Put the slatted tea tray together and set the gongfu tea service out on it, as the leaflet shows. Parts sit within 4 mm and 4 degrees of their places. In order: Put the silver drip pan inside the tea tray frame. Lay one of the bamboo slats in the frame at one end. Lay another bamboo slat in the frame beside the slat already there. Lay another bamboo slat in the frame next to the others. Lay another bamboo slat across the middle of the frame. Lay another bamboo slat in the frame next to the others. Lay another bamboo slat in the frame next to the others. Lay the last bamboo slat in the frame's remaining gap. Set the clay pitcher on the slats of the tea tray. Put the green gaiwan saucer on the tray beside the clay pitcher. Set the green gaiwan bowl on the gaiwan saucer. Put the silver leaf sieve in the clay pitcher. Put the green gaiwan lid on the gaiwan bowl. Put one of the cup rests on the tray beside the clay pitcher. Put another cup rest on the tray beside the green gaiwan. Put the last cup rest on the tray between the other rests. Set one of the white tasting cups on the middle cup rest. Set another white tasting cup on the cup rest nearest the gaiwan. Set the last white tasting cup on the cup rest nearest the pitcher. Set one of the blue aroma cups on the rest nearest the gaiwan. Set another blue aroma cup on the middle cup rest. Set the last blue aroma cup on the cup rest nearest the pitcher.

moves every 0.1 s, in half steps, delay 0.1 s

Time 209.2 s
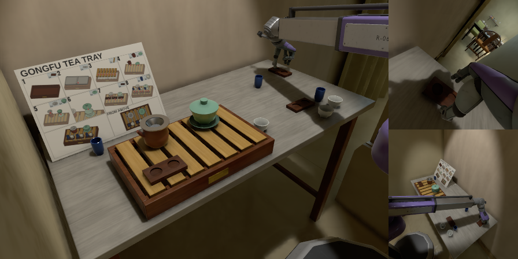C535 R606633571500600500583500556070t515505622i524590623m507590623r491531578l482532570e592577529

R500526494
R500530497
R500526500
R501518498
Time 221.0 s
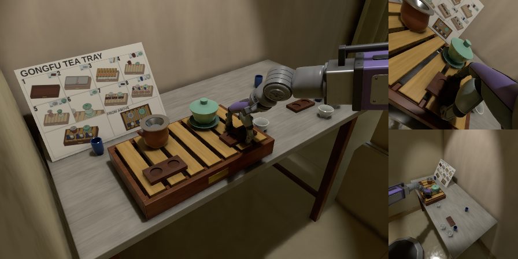C535 R532623417500600499444501583070t515505622i523590623m507590623r492531576l482531569e572567386

R511450509
R520444523
R543466548
R564496570500502500500
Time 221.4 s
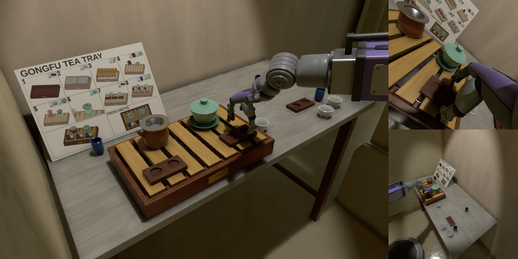C535 R533616418500600499444501583070t515505622i523590623m507590623r492531578l481532570e574560387

R573514584
R572518585
R573516584503502500500
R579516580
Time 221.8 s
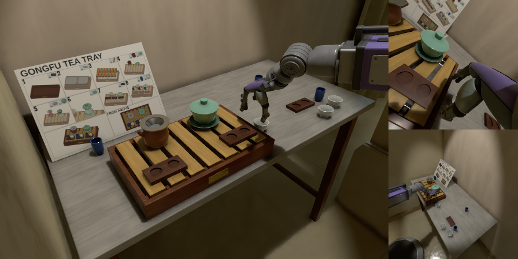C535 R547616435500600499444501583070t515505622i523590623m507590623r492531578l481532570e585561399

R582516576
R585518573500502500500
R588518570500504500500
R589516566
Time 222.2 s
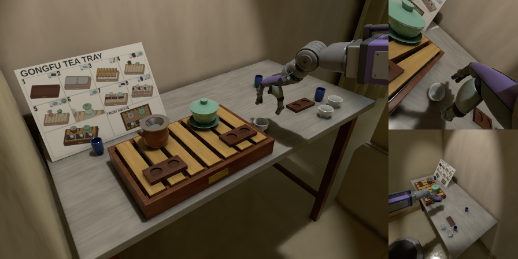C535 R561619449500600499445500583070t515505622i523590623m507590623r492531578l481532570e598564412

R589516566
R589518568501502498500
R584518572
R584518574
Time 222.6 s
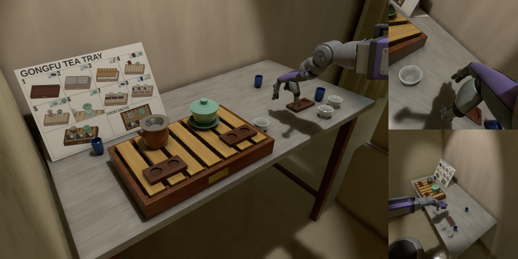C535 R581624465500600499446500584070t515505622i523590623m507590623r492531578l481532570e612567423

R579518573501502498500
R578518572
R567516563502502501500
R555516550502502501500
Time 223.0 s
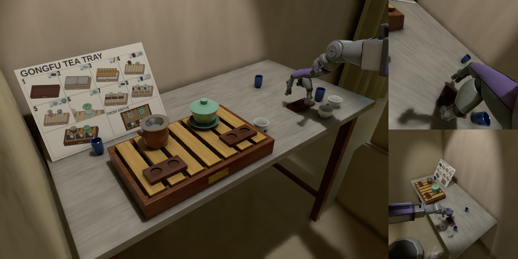C535 R598628480500600499447500585070t515505622i523590623m507590623r492531578l481532570e625571436

R535518530501502498500
R515520513
R505512504
hold
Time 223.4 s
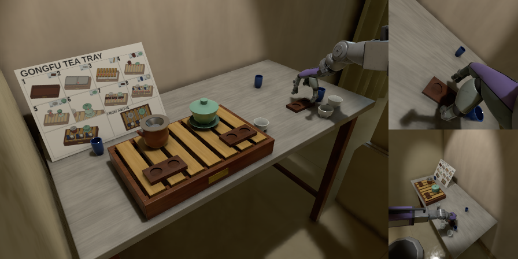C535 R606632488500600500448500585070t515505622i523590623m507590623r492531578l481532570e631574443

hold
hold
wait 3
R498500499
hold
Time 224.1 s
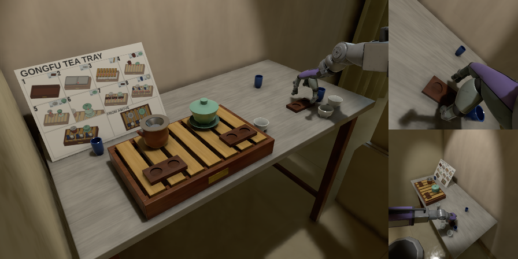C535 R606632488500600500448500585070t515505622i523590623m507590623r492531578l481532570e631575443

hold
hold
R498508499
R498518499
R498528499
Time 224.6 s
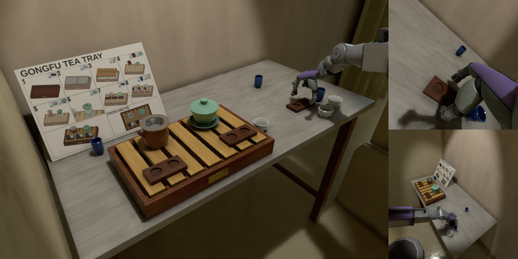C535 R605634487500600500448500585070t515505622i523590623m507590623r492531578l481532570e630576443

R500530500
R500526500
R500518500
R500510500
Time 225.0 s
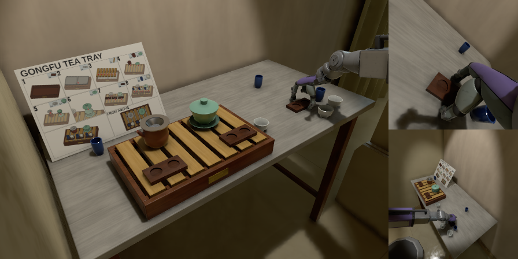C535 R605639488500600500448500585070t515505622i523590623m507590623r492531578l481532570e630581443

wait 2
R501498498
Rt500502500i500499500m500498500
Rt500506500i500496501m500495500
Rt500509500i500492500m500492500
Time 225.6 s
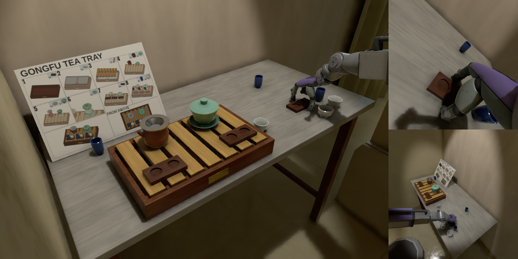C535 R605640488500600500448500585069t515505622i523589623m506589623r492531578l481532570e630582443

Rt500511500i500490500m500490500
Ri500490500m500489500
Rt500506500i501497500m500495500
Rt500497499m500499499
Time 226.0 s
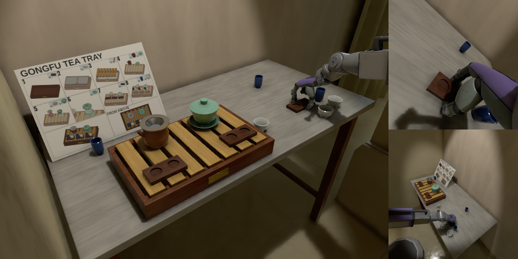C535 R605640488500600500448500585051t515514623i523580623m507579624r492531578l481532570e630582443

Rt501504499i500498500m500497499r500499497l501500498
Rt501510498i499494500m500493498r500499496l502499496
Rt501512499i499494500r500499496
Rt501515497i499491499m499491498r500499496l502500496
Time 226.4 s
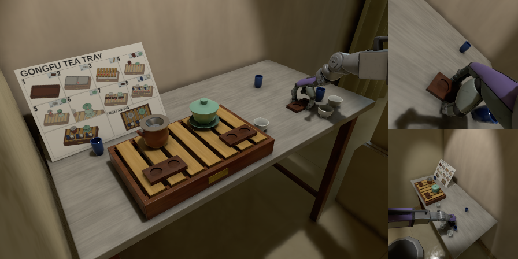C535 R605640488500600500448500585050t515514622i524579623m507579623r492531576l482531568e630582443

Rr500499496l502500496
R501496498i500491499m500491498r500499496l501499496
R501482498t500514498m500491499r500499496l501499496
R500464500r500499496l500499496
R500440500r500499496
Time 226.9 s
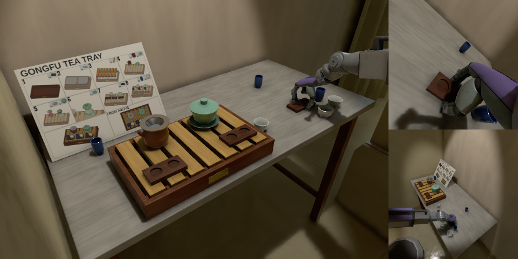C535 R605639487500600500448500585049t516514622i524578623m507578623r492529571l484530562e630581443

R501422498t500515497r500499496l500500498
R497408495r500499496l500501498
R489408488
R469420471500498500500
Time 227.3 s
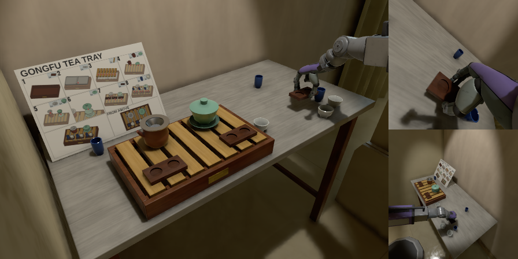C535 R605625487500600500448500585049t515514622i524578623m506578623r492528567l483530558e630569442

R450438454t501514498r500501498
R430460440
R420480431
R414490429
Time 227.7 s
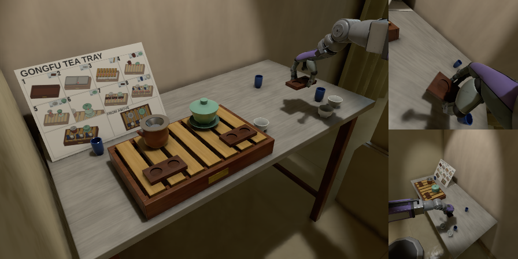C535 R595611479500600500447500585049t515514622i524578623m506578623r492528565l483531557e622558434

R414490429
R413490433499498502500
R411490435
R413490433
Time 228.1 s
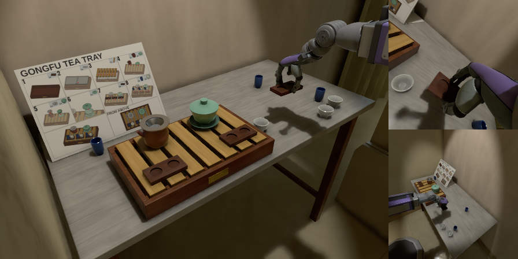C535 R577609464500600500447500585049t515514622i524578623m506578623r493529565l483531557e608556422

R415490430
R418490427
R419490425499498502500
R423490421
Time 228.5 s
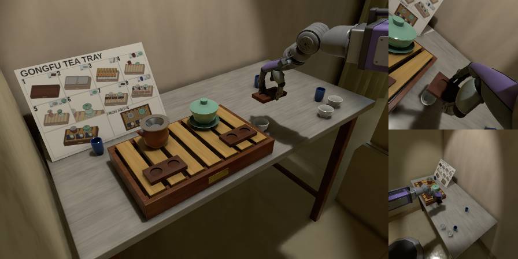C535 R559608450500600500447500585049t515514622i524578623m506578623r493529565l483531557e594554410

R427490419
R426488418
R424490419499498502500
R420490424
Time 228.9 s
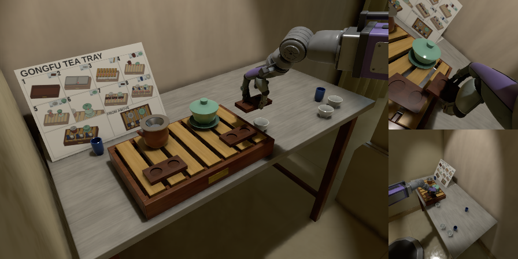C535 R543606433500600500446500584049t515514622i524578623m506578623r493529565l483531557e581553397

R419490425
R419488428
R421488427
R419488428499498502500
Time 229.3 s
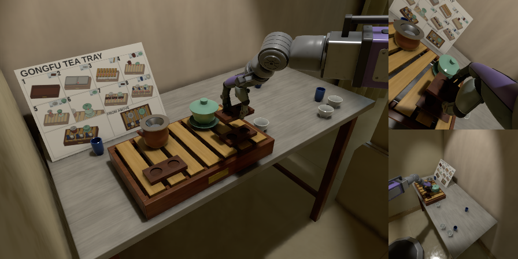C535 R526604417500600500446500584049t515514622i524578623m506578623r493529565l483531557e567552385

R421494430
R433522440
R447550452
R471566472
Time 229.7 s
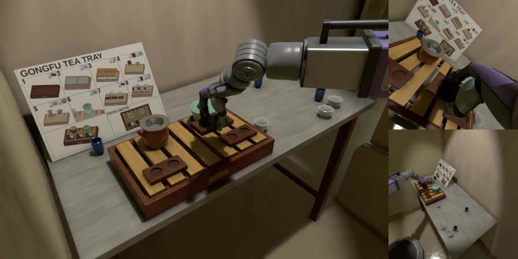C535 R509604403500600500445500584049t515514622i524578623m506578623r493529565l483531557e552552374

R489566488
R500550497
R503532500
R503514500
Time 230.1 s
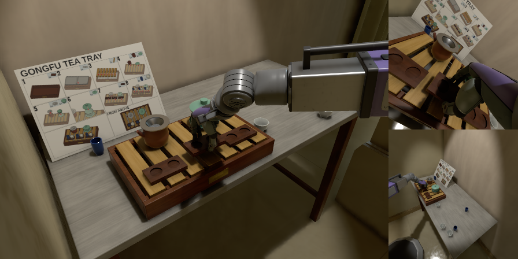C535 R505617399500600500445500584049t515514622i524578623m506578623r493529565l483531557e548563371

hold
R502498501
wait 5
R504496501
hold
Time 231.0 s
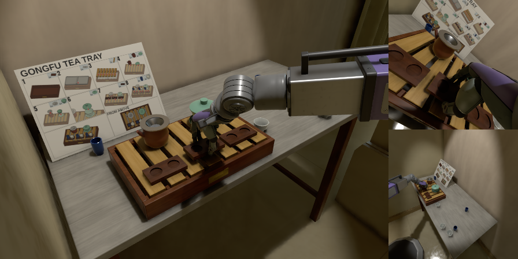C535 R505620399500600500445500584049t515514622i524578623m506578623r493529565l483531557e548565372

hold
hold
R501506498501498498500
R501512498
R501514498
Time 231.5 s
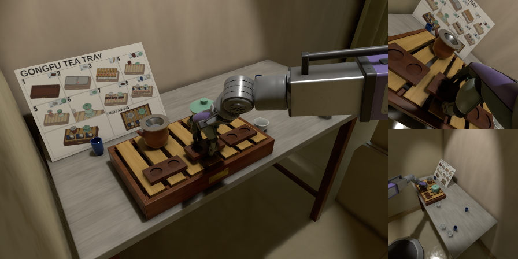C535 R505620399500600500445500583049t515514622i524578623m506578623r493529565l483531557e548565371

R502512501500498500500
R502510501
R503508500
R503504500
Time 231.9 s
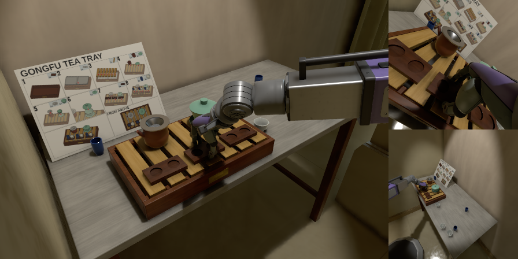C535 R505623399500600500444500583049t515514622i524578623m506578623r493529565l483531557e548568372

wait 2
Rt501508499i499496500m500495499
Rt500501500i500501500m500501500r500500499
Rt500499500r500500499
Rt500499500r499500500
Rt500499500i500501500m500501500r499500500
Rt500498500r500501500
Rt500494500i500505500m500505500r500500501l500500501
Rt500491499i500508500m500511499r500500503l500500502
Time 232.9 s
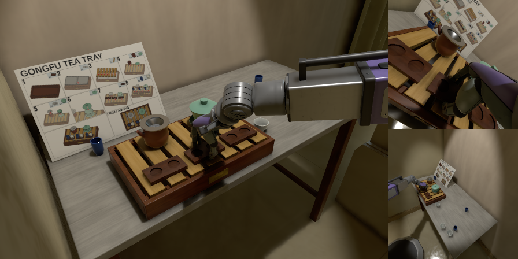C535 R505624399500600500444500583053t515512622i524580623m507580623r492529565l483531557e548568372

Rt500489499i500509500m500514499l500500508
Rt500491499r499502509l500500506
Rt500494500m500502500l500501509
Rt500499500m500497500r499502506l500501506
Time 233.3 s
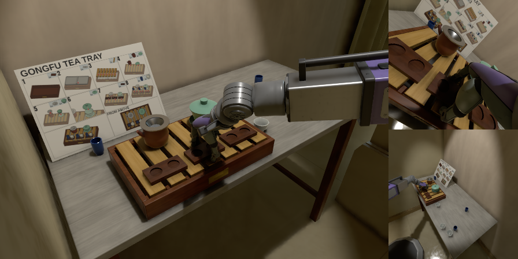C535 R505624399500600500444500583075t515502621i524590623m507593622r492529570l482531563e548568372

Rt500503501l500501506
Rt500505500r500501502l500501502
Rt500503501i499499500m500498500r500500501l500501502
Rt500508501i499496501m500496501r500499498l500501500
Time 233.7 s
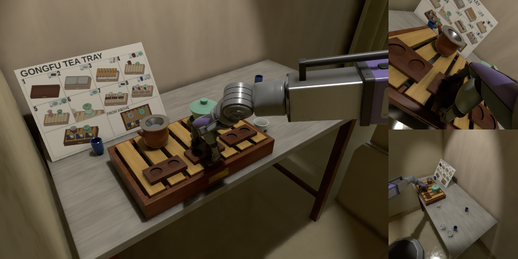C535 R505624399500600500444500583075t515501622i524590623m507591622r491531577l482532569e548568371

Rt500509500i499496500m500495500r500499496l501500498
Rt500503500i500501500m500501500r500500501l500500502
Rr500500501l500500502
hold
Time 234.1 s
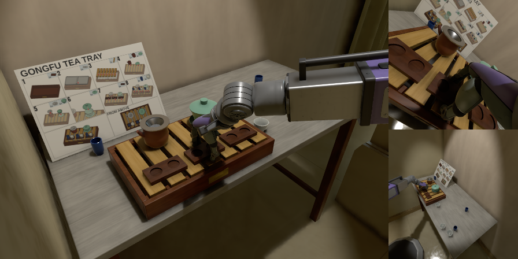C535 R505624399501600500444500583065t515507622i523587623m507587623r491531576l482532568e548568372

R502492501t500498500l500501501
R503476500
R504456501
R510438503
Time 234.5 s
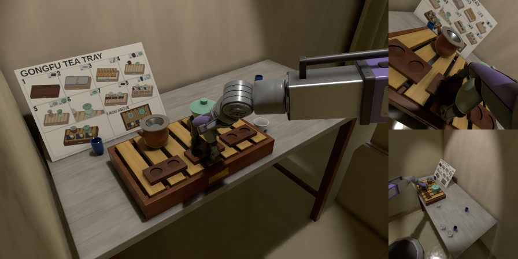C535 R505622399500600500444500583069t515505622i523590623m507590623r491531578l482532570e548567372

R528436516500494500500
R558446534500486500500
R582466549500478500500
R592484558500476500500
